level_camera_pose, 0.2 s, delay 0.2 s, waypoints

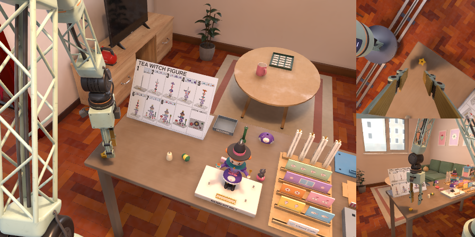R -259 876 797, 2 100 -1, -8 1 100, 56. Camera 956, 2 66 75, 100 -3 0
R435719449502600499492501600056

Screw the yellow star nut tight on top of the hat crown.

R427722453500600500489500599056
